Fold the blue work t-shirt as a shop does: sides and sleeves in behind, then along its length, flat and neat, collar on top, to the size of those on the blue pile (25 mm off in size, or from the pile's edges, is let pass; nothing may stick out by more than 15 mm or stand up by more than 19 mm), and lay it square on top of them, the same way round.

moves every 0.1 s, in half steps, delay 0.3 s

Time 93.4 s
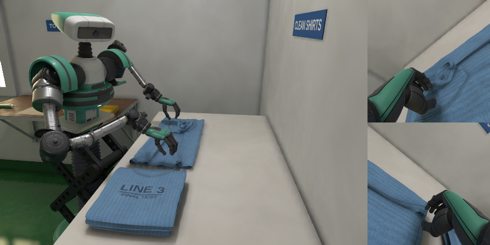C519 R486627534527596496595473486026t515526624i521568625m504568625r487568621l472570609e390599478 L486628659523597496404524514026t515474624i521433625m504433625r488432622l473430609e400529699

R500486500501500507500 L497488501501500509500
R500492500500500504500
hold
L500500500
hold
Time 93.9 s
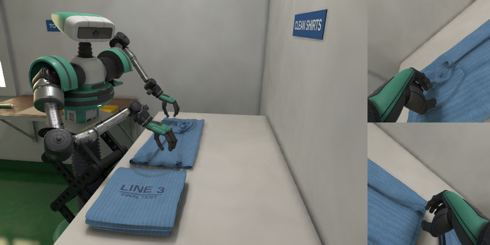C519 R485623534518598497597482486026t515526624i521568625m504568625r487568621l472570609e394598478 L485625659514599498402514514026t515474624i521433625m504433625r488432622l473430609e405520697

L502500501
L514498503501500503500
L526496504
L539494509500500504500
L549494513501500507500
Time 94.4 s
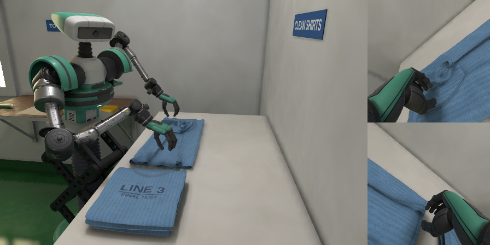C519 R485622534517599497597483486026t515526624i521568625m504568625r487568621l472570609e394597478 L486625660513599498402513514026t515474624i521433625m504433625r488432622l473430609e406520697

L555494518501500507500
L559494519501500507500
L561496526501500507500
L559498530501500507500
L552500532501500507500
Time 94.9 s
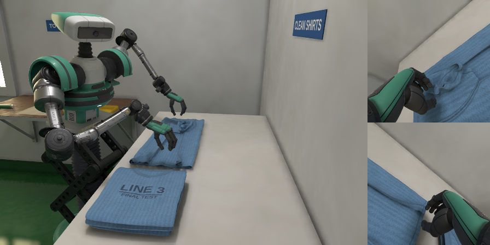C519 R485622534517599497597483486026t515526624i521568625m504568625r487568621l473570609e394598478 L498623664507600499401508514026t515474624i521433625m504433625r488432622l473430609e420515694

L545502533501500507500
L533504530
L525504525501500503500
L514502514
hold
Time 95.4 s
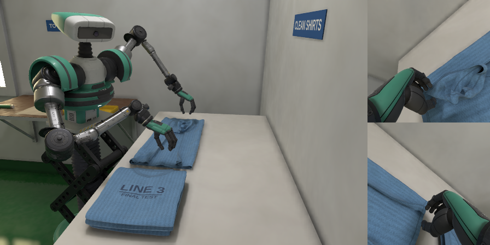C519 R485623534517599497597483486026t515526624i521568625m504568625r487568621l472570609e394598478 L511624672501600500401501515026t515474624i521433625m504433625r488432622l473430609e434511689

hold
hold
L497498492502498505500
L494498483503498508500
L493500475504498510500
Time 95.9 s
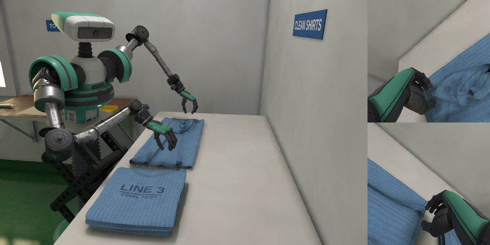C519 R485622534517599497597483486026t515526624i521568625m504568625r487568621l472570609e394598478 L513624673500600500401500515026t515474624i521433625m504433625r488432622l473430609e436512688

L492502471506496511500
L492502471506496511500
L493504469506496511500
L493506469506496513500
L491508468507498514500
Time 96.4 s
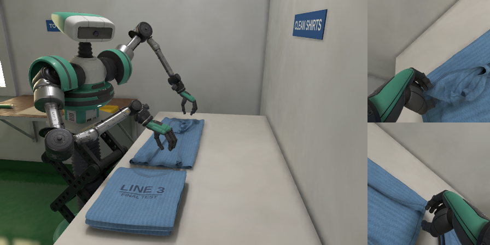C519 R485622534517599497597483486026t515526624i521568625m504568625r487568621l472570609e394598478 L511624667491600504401491512026t515474624i521433625m504433625r488432622l473430609e444505678

L492512471507498514500
L493518474507496514500
L496522479506496513500
L498524484506496511500e536510458
L499526491503498508500
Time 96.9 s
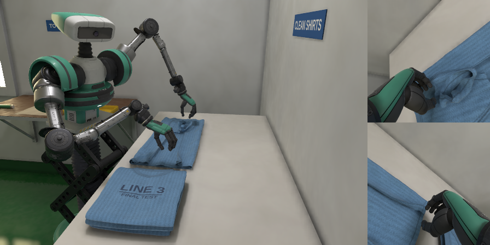C519 R485622534517599497597483486026t515526624i521568625m504568625r487568621l472570609e394598478 L508627660479597510403478508026t515474624i521433625m504433625r488432622l473430609e456501662

L498526495
L497526497500500500500
L498522499e500524537
L500514500e499518525
Re500496494 Le499508513
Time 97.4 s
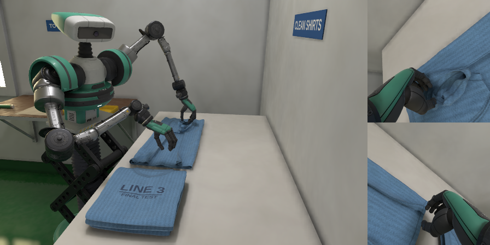C519 R485622534517599497597483486026t515526624i521568625m504568625r487568621l472570609e394598478 L508634657473596512404472506026t515474624i521433625m504433625r488432622l473430609e462505659

hold
L500498500
hold
hold
L494502504498498495500
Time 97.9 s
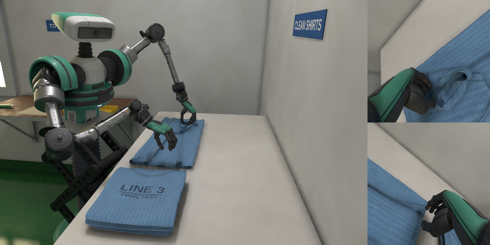C519 R485623534517599497597483486026t515526624i521568625m504568625r487568621l472570609e394597478 L508636657473596512404473506026t515474624i521433625m504433625r488432622l473430609e462507662

L490506503496498488500
L488510502494500483500
L490510498493500484500
L495506496496500490500
hold
hold
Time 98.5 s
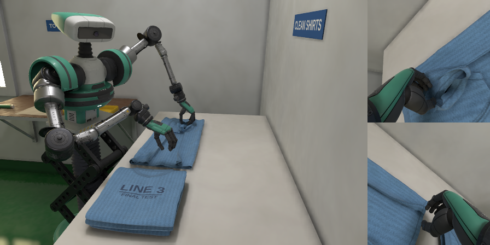C519 R485622534517599497597483486026t515526624i521568625m504568625r487568621l472570609e394597478 L506637658482598509402481505026t515474624i521433625m504433625r488432622l473430609e452515680

L500500500
hold
hold
hold
hold
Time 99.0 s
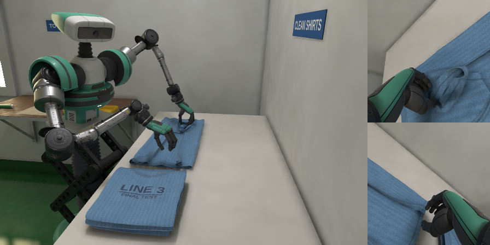C519 R485623534517599497597483486026t515526624i521568625m504568625r487568621l472570609e394597478 L506638657485599508401484506026t515474624i521433625m504433625r488432622l473430609e451517682

Lt500498500i500502500m500503500r500504500l500503500
Lt500496500i500504500m500505500r500506500l500505500
Lm500505500r500506500l500505500
Lt500496500i500504500m500505500r500506500l500505500
Lt500497500i500504500m500505500r500506500l500505500
Lt500497500i500504500m500505500r500506500l500505500
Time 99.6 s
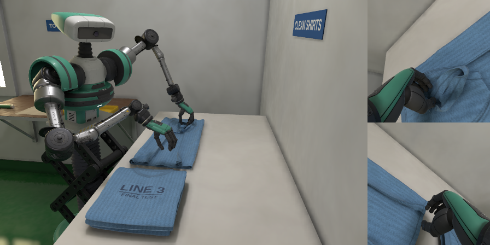C519 R485622534517599497597483486026t515526624i521568625m504568625r487568621l472570609e394597478 L506638657485599508401484506020t515471624i521436625m504437625r488438622l473435609e451517682

Lt500496500i500504500m500506500r500506499l500505500
Li500504500m500506500r500506499l500505500
Lt500496500i500504500m500506499r500506500l500505500
Lt500496500i500505500m500506499l500505500
Lt499496500i500505500m500506500r500505500l500505500
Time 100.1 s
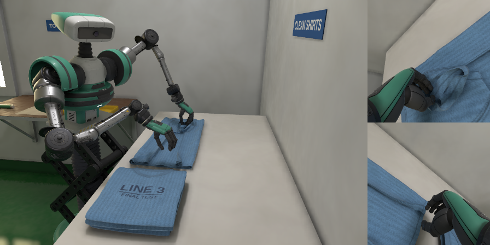C519 R485622534517599497597483486026t515526624i521568625m504568625r487568621l472570609e394597478 L506638657485599508401484506008t515466624i521442625m504445626r488447621l472442609e451517682

Lt499496500i500505500l500505500
Lt500495500i500505500m500504500
Lt500495500i500505499
Lt500494500i500505499
Lt500492500
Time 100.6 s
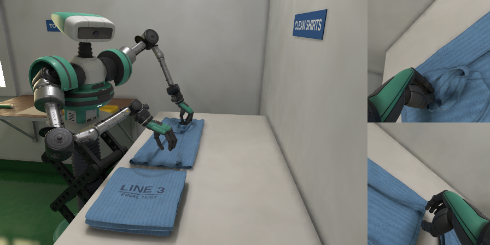C519 R485622534517599497597483486026t515526624i521568625m504568625r487568621l472570609e394597478 L506638657485599508401484506000t515462625i521448626m504451626r488453622l472450609e451516682

Lt500491499
Lt501489496i499505498m501503498
Lt502475490i498513494m501507496
Lt505465482i497520490m501510494
Lt506463481i498522489m501510494
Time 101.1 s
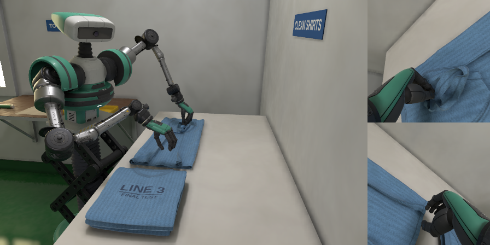C519 R485622534517599497597483486026t515526624i521568625m504568625r487568621l472570609e394597478 L506638657485599508401484506000t514458626i521450625m504452626r488454621l472450609e451516682

hold
hold
Lt506468482
hold
hold
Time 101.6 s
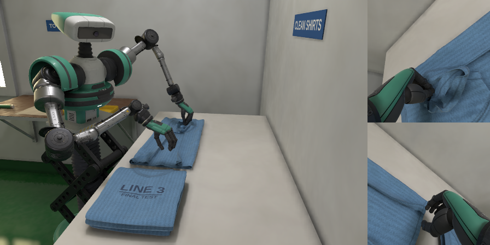C519 R485622534517599497597483486026t515526624i521568625m504568625r487568621l473570609e394597478 L506638657485599508401484506000t513451623i522450626m503453625r488454621l472450609e451516682

L498494499
L498486499499500497500
L496480500498500495500
L491478501497500492500
L488476502495500491500
L484474502495500491500
L481476505495500491500
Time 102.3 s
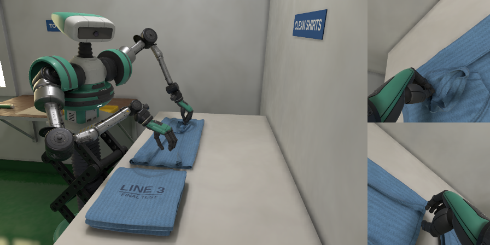C519 R485623534517599497597483486026t515526624i521568625m504568625r487568621l472570609e394597478 L505635657488599507401488506000t513451623i522450626m503453625r488454621l472450609e447515684

L477478504495500491500
L477484504497500492500t502506501i499500500m501496500r500496500l500497500
L477486504497500492500
L480490503496500494500t501505500i499500500r500496500
L484492502497500497500t500500499i500502499
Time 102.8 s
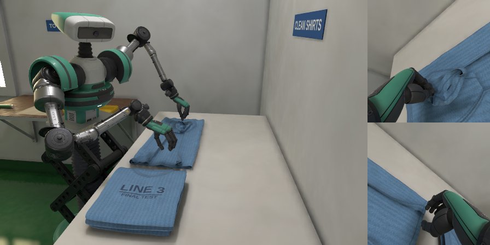C519 R485622534517599497597483486026t515526624i521568625m504568625r487568621l472570609e394597478 L501629658496600502400496506000t513452624i522449626m503453625r488453621l472450609e436513689

Li500502499
Lt501497499i500502499m500501500
Lt501496499
L500500500
Lt501497499
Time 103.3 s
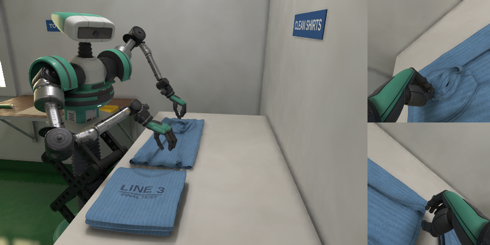C519 R485622534517599497597483486026t515526624i521568625m504568625r487568621l472570609e394597478 L498627658499600500400499506000t514457624i522449626m503449625r488449621l472448609e431513690

Le487512510
Le479522520
Le476526523
L502498501501500498500e475526520
Le475530520
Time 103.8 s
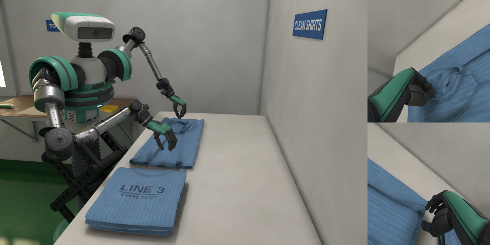C519 R485623534517599497597483486026t515526624i521568625m504568625r487568621l472570609e394597478 L497628658499600500400499506000t514456624i522448626m503450625r488449621l472448609e429515692

Le475530518
Le475530518
L503500499501500503500t500502500i501497501m500497500r500496501l500496501
L508498497501502507500t500516501i501487502m500483502r499484502l498487502
L513496494503504514500t501525501i501478501m498471502r500473501l500473500
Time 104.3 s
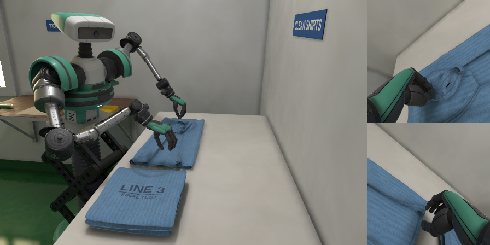C519 R485622534517599497597483486026t515526624i521568625m504568625r487568621l472570609e394597478 L498628658500600501400500506000t514456624i522448626m503450625r488449621l472448609e422523697

L519496490503504519500t500528500i500475500m501480500r500479500l501476499e537490489
L522496489505504519500t500518499i499483498m501488498r501489498
L524496488506506522500t500509499i499491498m501494498r500494499l501493499
L524496488506506524500i499497499
L524498488506506524500t501500501i499499500m500497500
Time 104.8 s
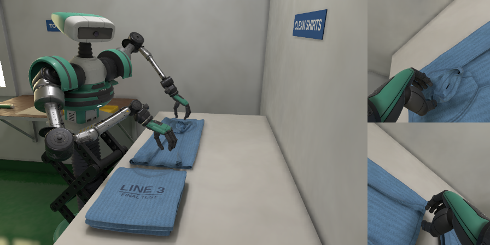C519 R485623534517599497597483486026t515526624i521568625m504568625r487568621l472570609e394597478 L501627657487599503401487508046t514485624i522422627m504425626r487423622l472420610e429522695

L522502487506506522500
L520506488504504521500
L514510493504504517500
L508510497504504512500
L503508499503502508500
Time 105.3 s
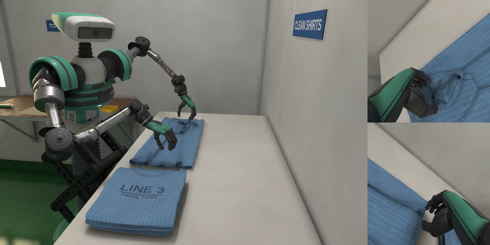C519 R485623534517599497597483486026t515526624i521568625m504568625r487568621l472570609e394597478 L506627654467594509407466512052t515487625i521420626m504420625r487420622l472417609e439530695

hold
L500500500500500500500
hold
Lt500498500i500501500m500501500r500501500
L501498496500498500500t500494500i500505500m500505500r500505500l500504500
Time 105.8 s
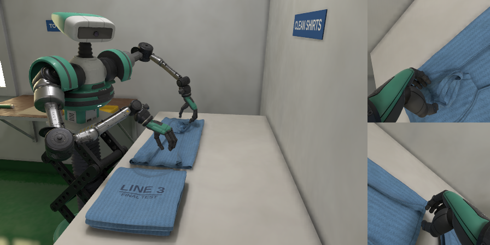C519 R485622534517599497597483486026t515526624i521568625m504568625r487568621l472570609e394597478 L507628654461591511409460513052t515486625i521420626m504420625r487420622l472417609e442536696

L502496490500494500500i500505500
L503496486500490500500t500495500i500505500m500505500r500506500l500504500
L503498482499488502500m500501500l500505500
L503500477499484502500t501490498i500506499m500503499
L503502475499482502500t500499500i500501500m500501500l500502500
L503506475501482503500t500501500i500501500m500502500
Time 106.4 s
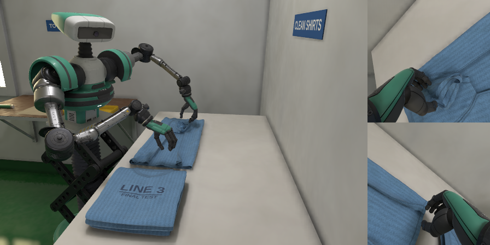C519 R485622534517599497597483486026t515526624i521568625m504568625r487568621l472570609e394597478 L507628651460591508409459507040t515480625i521426626m504425625r487426622l472422609e443538696

L503510475501482503500
L502516479500484500500
L500520483500486500500
L498522488
L499522493
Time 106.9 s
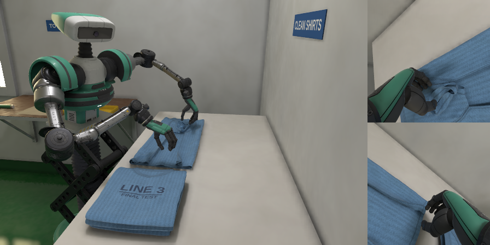C519 R485623534517599497597483486026t515526624i521568625m504568625r487568621l472570609e394597478 L508630644458591502410458493036t515479624i521428625m504427625r487427622l472424609e446547695

L499520497
L498516499
L494508498
L490502498
L490500498
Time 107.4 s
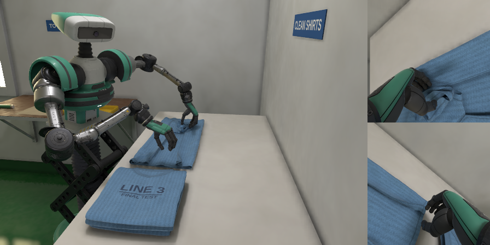C519 R485622534517599497597483486026t515526624i521568625m504568625r487568621l473570609e394597478 L508635643457590500410458490036t515479624i521428625m504427625r487427622l472424609e447552695

hold
hold
hold
hold
L500498500t500499500i500502500m500501500r500502500l500501500
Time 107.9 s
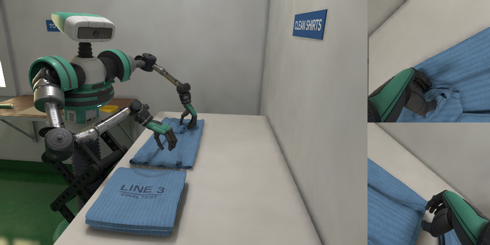C519 R485623534517599497597483486026t515526624i521568625m504568625r487568621l472570609e394597478 L506636642458591501410458490036t515479624i521428625m504427625r487427622l472424609e446551695

Lt500495500i500505500m500505500r500506500l500504500
L498498499i500505500
Lt500495500i500506500m500505500r500506500l500505500
Lt500495500i500506500m500505500r500506500l500505500
Lt500495500i500506500m500505500r500506500l500505500
Lt500495500i500506500m500505500r500506500l500506500
Lt500496500i500506500m500505500r500506500l501506500
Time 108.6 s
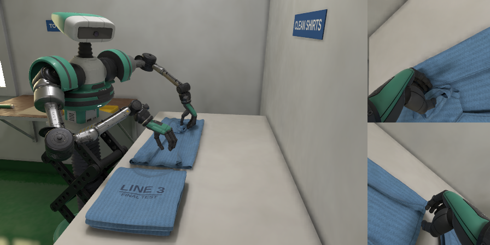C519 R485622534517599497597483486026t515526624i521568625m504568625r487568621l472570609e394597478 L506636642458591500410458490023t515473625i521435626m504434625r487435622l472430609e446551695

Lt500495500i500506500m500505500r500506500l501506500
Lt500495500i500506500m500505500r500506499l500506500
Lt500495500i500506500m500505500r500506499l500506500
Lt500495500i500507499m500505500r500506500l500506500
Lt500495500i500507499m500505500r500505500l500506500
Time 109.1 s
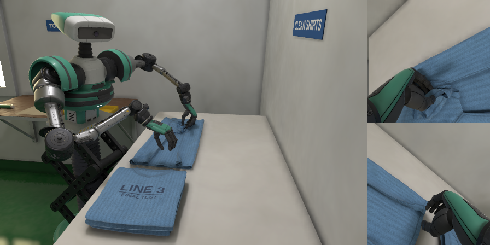C519 R485622534517599497597483486026t515526624i521568625m504568625r487568621l472570609e394597478 L506636642458591501410458490007t515465625i521444626m504442625r487444622l473440610e446551695

Lt500495500i500505499m500505500r500505500l500506500
Lt500493500m500505500l500506500
Lt500491499m500505500
Lt500491499m500504500
Lt501486495i499509497m501503498
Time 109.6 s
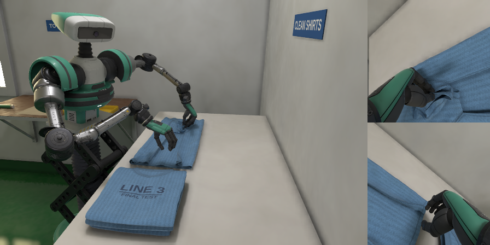C519 R485622534517599497597483486026t515526624i521568625m504568625r487568621l472570609e394597478 L506636642458591500410458490000t515462626i522449626m504449626r487452622l472449610e446551695

Lt503471489i498517493m501508496
Lt505460480i497523489m501512494
Lt506459480i498524489m501512494
L497500501
hold
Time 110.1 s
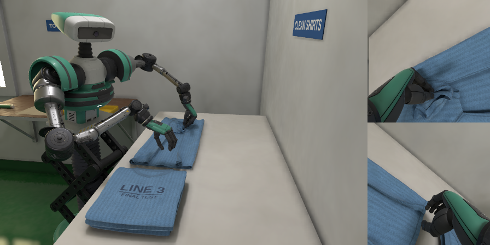C519 R485622534517599497597483486026t515526624i521568625m504568625r487568621l473570609e394597478 L506636642458591500410458490000t513459626i518448626m505451626r487453622l472451610e446551695

L496500500t506462480
L496500500
L496500500
L496500500
L496500500
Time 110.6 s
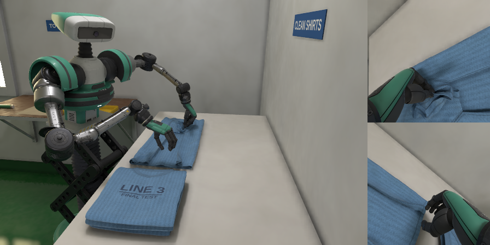C519 R485622534517599497597483486026t515526624i521568625m504568625r487568621l472570609e394597478 L506636642458591500410458490000t514456625i522450625m505451627r487453622l472451610e446550695

L496500500
hold
hold
hold
hold
